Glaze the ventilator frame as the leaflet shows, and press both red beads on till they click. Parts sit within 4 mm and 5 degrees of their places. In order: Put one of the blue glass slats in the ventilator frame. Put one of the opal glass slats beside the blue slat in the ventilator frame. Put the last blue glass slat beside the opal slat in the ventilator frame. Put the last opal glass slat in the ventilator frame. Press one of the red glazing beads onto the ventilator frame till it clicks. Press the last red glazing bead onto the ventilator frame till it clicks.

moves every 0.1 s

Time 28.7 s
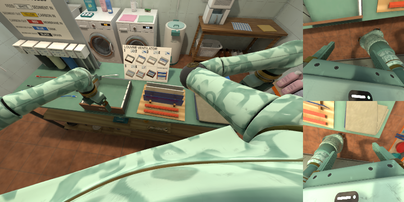C557 R612605324501600500596499527110e541567318 L434631324500600500589500455110e391562267 E484557

hold
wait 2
B501502494
B504505485
B507508473
B509511463
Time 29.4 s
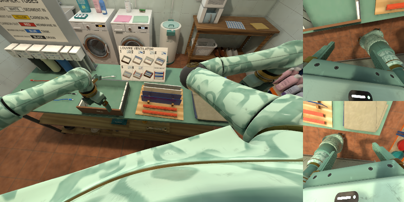C557 R612605324501600500596499527110e541567319 L434631324500600500589500455110e391562266 E484557

B512514453
B515516443
B517519435
L500500500 B518521429
B520522424
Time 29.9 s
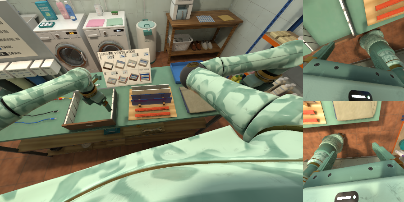C557 R612605324501600500596499527110e540567319 L434631324500600500589500455110e392562264 E484557

B521523420
B521523419
B521523419
B521523421
B520522423
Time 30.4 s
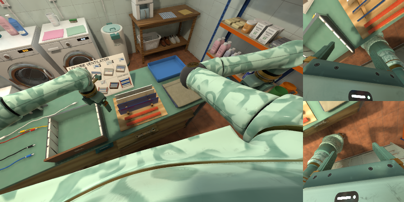C557 R612605324500600500596499527110e540567319 L434631324500600500589500455110e392562264 E484557

B519521428
B517519435
B515517443
B512514452
B509511462
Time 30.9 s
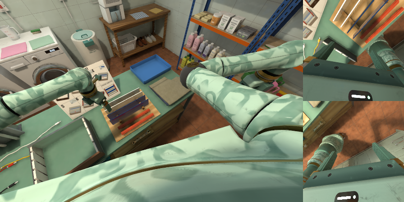C557 R612605324501600500596499527110e541567318 L434631324500600500589500455110e392562265 E484557

B507508473
B504505484
hold
hold
hold
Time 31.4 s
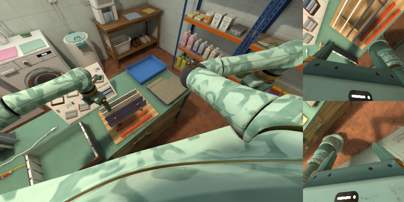C557 R612605324501600500596499527110e541567318 L434631324500600500589500455110e391562267 E484557

hold
hold
hold
R500500499
R500502499
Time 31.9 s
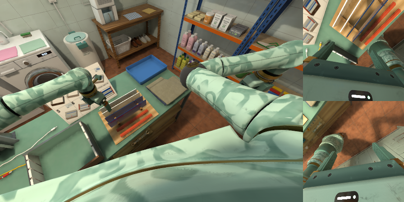C557 R612605324501600500596499527110e541567318 L434631324500600500589500455110e391562267 E484557

R500505500e500506500 Le498502501
R500507500e500508501 L500499500e497504501
R500509500e500510501 Le497505501
R500510500e500511501 L500498500e497505501
R501513499e500514501 Le497506502
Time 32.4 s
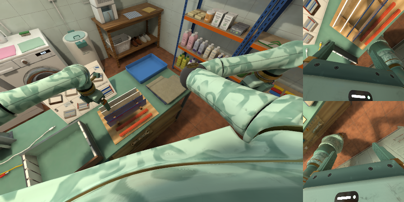C557 R612605324501600500596499527110e541567318 L434626323500600500589500455110e390559267 E484557

R501514499e500515502 Le496507502
R500516500e500517502 Le496507502
R500518500e500519502 L500499500e496508502
R500519500e500520502 Le496509502
R500520499e500521502 Le496509503
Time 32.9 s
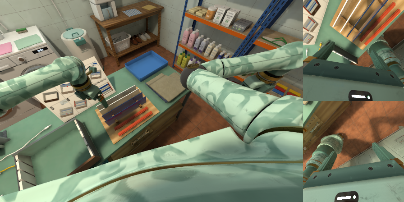C557 R613605323501600500596499527110e542567317 L434616322500600500589500455110e388554267 E484557

R500521499e500522502 Le496508503
R500521500e500522502 Le496508503
R500522500e500523502 Le496508503
R500523500e500524502 Le496509503
R500523499e500524502 Le496509503
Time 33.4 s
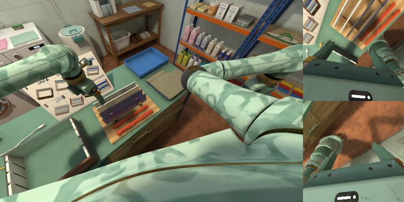C557 R613606321501600500596499527110e542568316 L435605320500600500589500455110e387548267 E484557

R500522500e500523503 L500499499e496508503
R500522500e500523503 Le496508504
R500521499e500521504 Le497509504
R500520499e500520504 L500500500e497508504
R500520500e500520504 Le497508504
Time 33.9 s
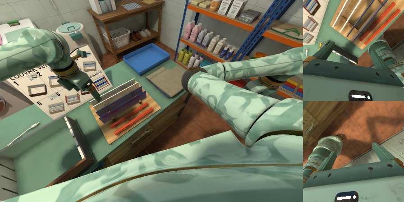C557 R614607318501600500596499527110e543569316 L435594318500600500589500455110e385541266 E484557

R500519500e500520505 L500500499e497508504
R500518499e500519506 L500500499e497508504
R500516499e500517507 Le497508504
R500514500e500515507 Le498507504
R500512500e500513506 Le499505503
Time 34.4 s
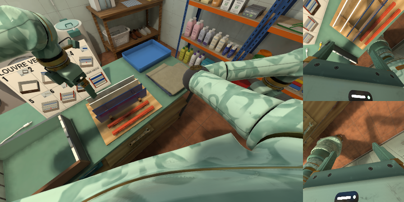C557 R615605315501600500596499527110e544568316 L436583315500600500589500455110e385534264 E484557

R500510499e500511504 Le499504503
R500509499e500509502 L500501500
R500507499e500507501
R501504499e500505501
R501502500
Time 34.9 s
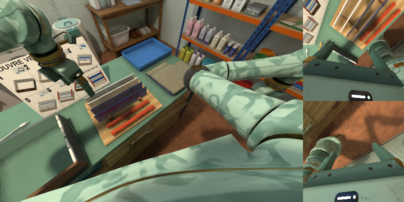C557 R615604314501600500596499527110e544568316 L437580314500600500589500455110e385532264 E484557

hold
R500500499
hold
hold
R500500500
E511498
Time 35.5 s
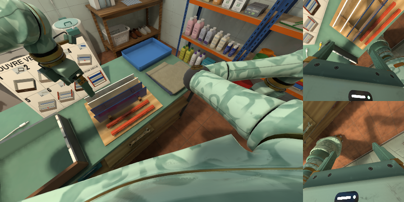C557 R615605314501600500596499527110e544568316 L437580314500600500589500455110e385532264 E484557

E536494
E570489
E603484
E626480
E635478
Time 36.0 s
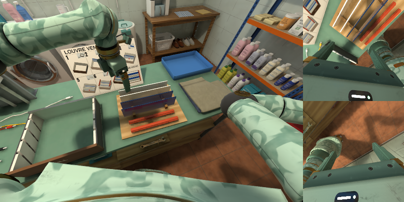C553 R639606257501600500599499483110e576569289 L478581333500600500561500421110e410534311 E510553

E628479
E607483
E573488
hold
hold
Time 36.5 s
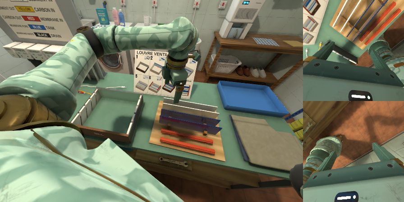C548 R637607193501600500581499441110e595571250 L526583333500600500520500402110e455535343 E536549

hold
hold
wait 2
L502501499500501500483
L512511499500505500500
L525522499500510500466
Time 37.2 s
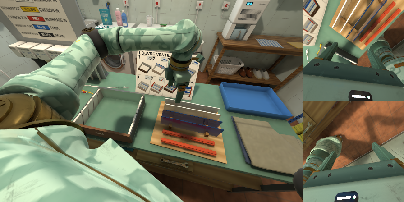C548 R637607192501600500580499440110e595571249 L530584333500600500516500401093e459537344 E537549

L536531498500514500500
L542535498501516500477
L543538498501517500500
L542538498500517499484
L537541498500515499500
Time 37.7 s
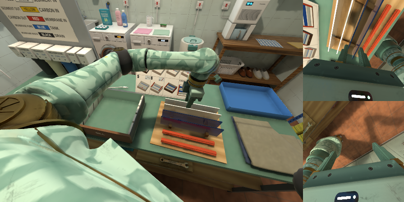C548 R637607192501600500580499440110e595571249 L550603332499600499487499401029e479551339 E537549

L530543498501512499497
L519541499501508499500
L510535500501504499500
L503521500
L501508499
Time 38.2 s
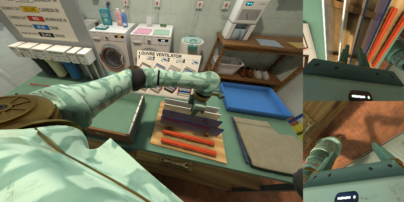C548 R637607192501600500580499440110e595571249 L559622332499600500475499403026e488563332 E537549

hold
hold
hold
L499508500
L500515500
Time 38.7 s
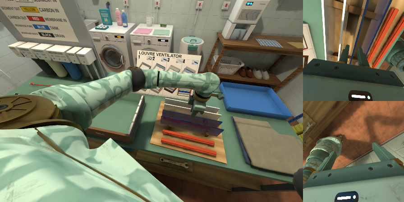C548 R637608192501600500580499440110e595571249 L559623332500600500475500403026e488564332 E537549

L500519500
L500516501500501499500
L499510500
hold
hold
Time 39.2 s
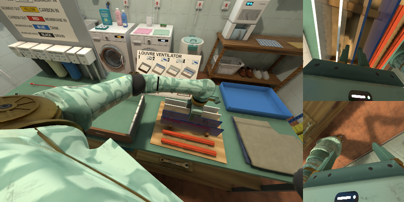C548 R637607192501600500580499440110e595571249 L559630332500600500474500403026e487567331 E537549

L500500500500500500474
hold
hold
hold
L500497501
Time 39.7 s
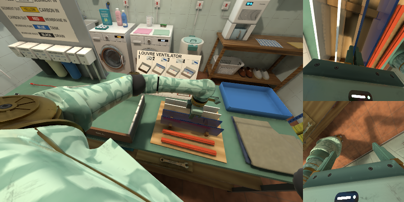C548 R637608192501600500580499440110e595571249 L559630332500600499474499403005e487567331 E537549

L500483501
L499466501
L499452501
L496447502
L484453507498500501500
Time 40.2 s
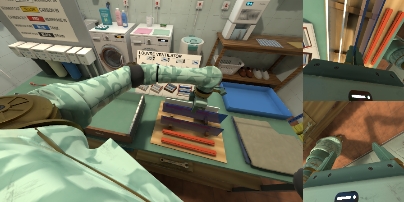C548 R637607192500600500580499440110e595571249 L558613332500600500474500403005e486558335 E537549

L470464514496499501500
L458479519494499502500e462493514
L451492521493500502500e458499512
L449500521493500503500e456500509
L449500522493499503500
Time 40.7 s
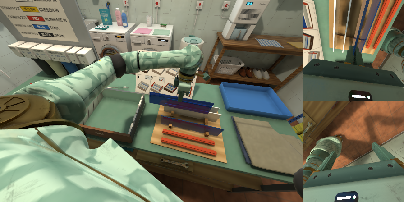C548 R637607192500600500580499440110e595571249 L538604342498599490475490404005e467553341 E537549

L449499522493499502500
L449500522493499502500
L449500522493500503500
L449500522493500503500
L449500522493499502500
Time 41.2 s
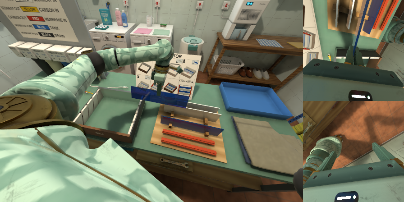C548 R637607192500600500580499440110e595571249 L511605353494597478477477406005e447552342 E537549

L449500523493499502500
L449500523493499503500
L449500522494499503500
L450500522494499503500
L450500522493500502500
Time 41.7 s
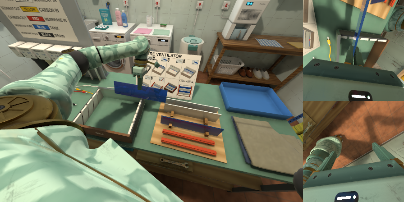C548 R637607192501600500580499440110e595571249 L484605365491593466479464409005e433550340 E537549

L450500522493500502500
L449501522494499503500
L450500522494499503500
L453501521494500503500
L464507518495500502500
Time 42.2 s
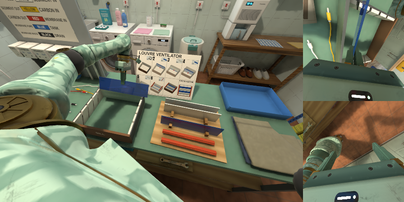C548 R637607192501600500580499440110e595571249 L461606376488589455481454413005e431549339 E537549

L476513514497500502500
L488510508
L497503503
hold
hold
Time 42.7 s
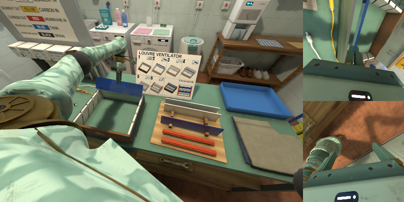C548 R637607192501600500580499440110e595571249 L452610381487587452482450415005e436551340 E537549

hold
hold
L500499499
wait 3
L500499498
L499500496499499500500
L499501495
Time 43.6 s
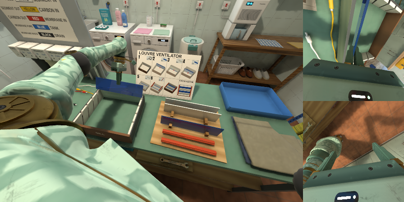C548 R637607192501600500580499440110e595571249 L452611381487587452482450415005e435552340 E537549

L499502496
L499503497500500499500
L499503497
L500503497
L501502497
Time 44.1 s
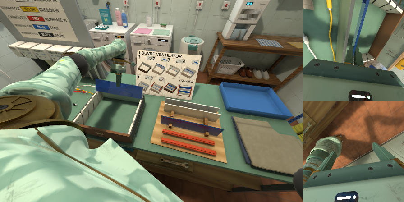C548 R637607192501600500580499440110e595571249 L452613379488587451482450415005e433553339 E537549

L502502497
L501503497
L499503497500499499500
L498503497
L498503497499499499500
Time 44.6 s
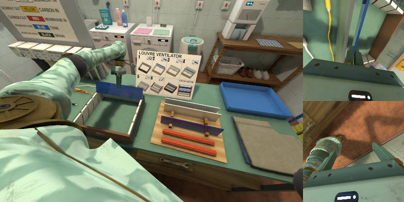C548 R637607192501600500580499440110e595571249 L452615378489587451482450415005e431554338 E537549

L498503497499499499500
L499502498
L499501499500500499500
hold
hold
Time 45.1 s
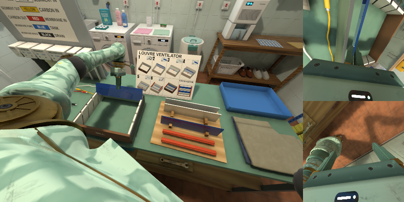C548 R637607192501600500580499440110e595571249 L451617377491586450482450415005e431554338 E537549

hold
L499508494
L498518489
L497523486
L497522486
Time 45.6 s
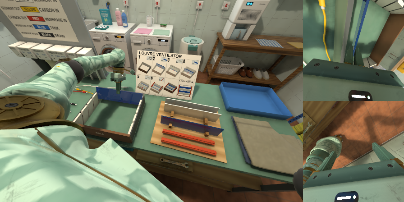C548 R637607192501600500580499440110e595571249 L450624372491587451482450415005e428557336 E537549

L497520488
L498517489
L499512492
L498509495500500500514
L499504497500500500505
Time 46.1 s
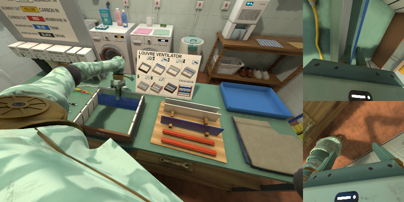C548 R637608192501600500580499440110e595571249 L449632368491587451482450415017e425560334 E537549

hold
hold
hold
hold
hold
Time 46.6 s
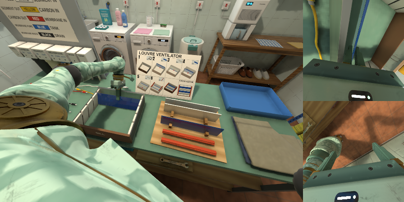C548 R637607192501600500580499440110e595571249 L449632368491587451482450415009e425560334 E537549

hold
hold
L501485508
L505472515500500500505
L516466516502500500500
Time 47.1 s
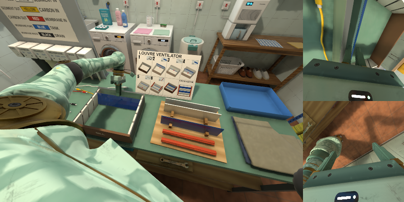C548 R637607192501600500580499440110e595571249 L451625372491587451482450415014e426558335 E537549

L528470511503500499503
L541479502505501499500
L551490494507501499500
L556495490507501498500
L556496489507501498500
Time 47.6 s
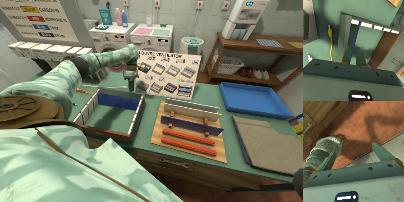C548 R637607192501600500580499440110e595571249 L475617371492592461480460411016e432556338 E537549

L557496489507501498500
L556496489507500498504
L556495489507500498500
L556495489508501498500
L557495489508501498500
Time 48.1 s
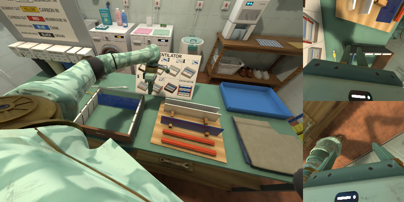C548 R637607192501600500580499440110e595571249 L502615366494596472478472407020e446557341 E537549

L556496489507501498500
L556495490507500498500
L556495490507500498503
L556495490508501497500
L556495489508501498500
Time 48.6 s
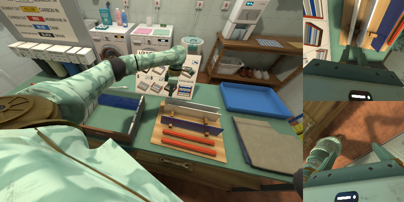C548 R637607192501600500580499440110e595571249 L535613360497599486476486404023e468557340 E537549

L556495489508501498500
L556496490508501498503
L553503490507501498500
L548510491507500498500
L533521494505500498500
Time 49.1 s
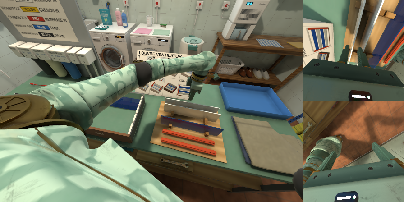C548 R637608192501600500580499440110e595571249 L562615355499600498475498403026e493556332 E537549

L517528497
L505521500
hold
hold
L499500500501500500500
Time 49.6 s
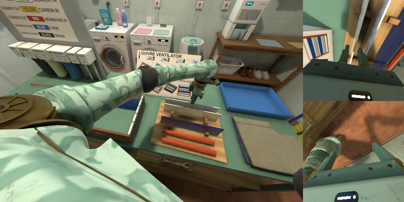C548 R637607192501600500580499440110e595571249 L565622355500600500475500403026e499559327 E537549

hold
hold
hold
L500507500
L500515499
L500519498
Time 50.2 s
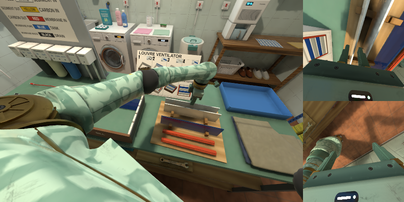C548 R637607192501600500580499440110e595571249 L565625355500600500475500403026e500560326 E537549

L499517499
L499510499
L500503500
hold
L500500500500500499474
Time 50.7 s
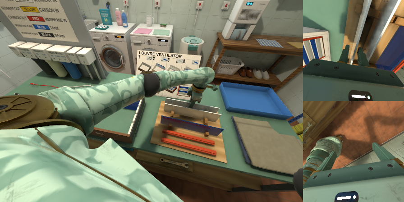C548 R637607192501600500580499440110e595571249 L565630355500600500475500403026e501563325 E537549

hold
L499500499500500500500
L499499500
L499497500
L499483500
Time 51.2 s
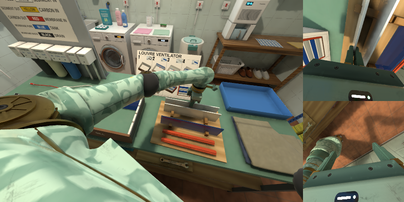C548 R637608192500600500580499440110e595571249 L565630354500600500475500403005e500563325 E537549

L500467500
L500453500
L496448500
L483451501498500500500
L468462503495500501500
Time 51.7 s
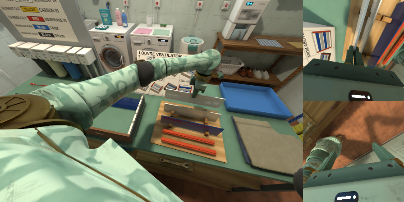C548 R637608192500600500580500440110e595571249 L562609355500600500475500403005e493555332 E537549

L455478505494499502500
L448492505493499502500
L444499505492500502500
L444500505492500503500
L444501505493499503500
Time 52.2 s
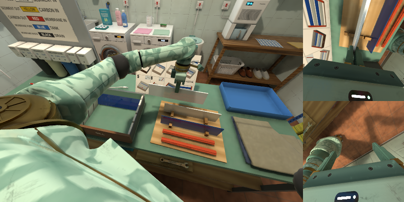C548 R637608192500600500580499440110e595571249 L539604357498599489475489404005e470554341 E537549

L445501504493499502500
L444500505493499502500
L444500505493499503500
L445500505492500503500
L445500505492500502500
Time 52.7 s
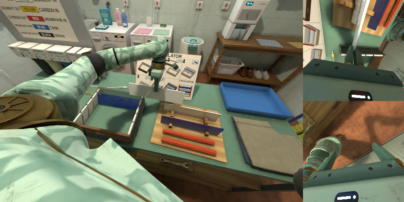C548 R637607192500600500580499440110e595571249 L507605360493597475477475406005e446553342 E537549

L445500505493499502500
L444500505493499503500
L444500505493500503500
L445500505493500502500
L445500505493499502500
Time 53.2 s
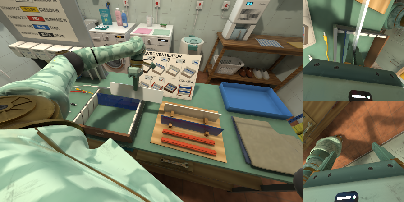C548 R637607192500600500580499440110e595571249 L479605363491593463479462410005e428551338 E537549

L445501505493499503500
L445500505493499503500
L447501505493500502500
L459507505495500502500
L473513505497500502500
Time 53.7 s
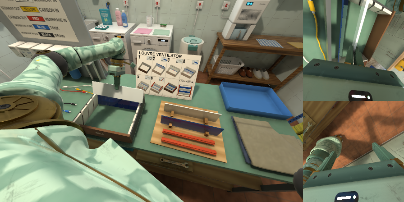C548 R637607192501600500580499440110e595571249 L452607366488587453481451415005e418549333 E537549

L487510503
L496503501
L499499500500500500500
hold
hold
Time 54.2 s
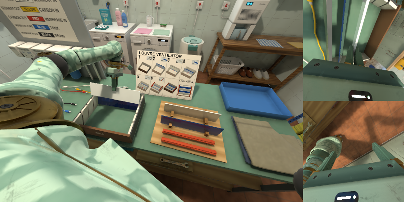C548 R637607192501600500580499440110e595571249 L449610367487587452482450415005e418550333 E537549

hold
hold
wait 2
L501500498
L502501497
L501502496
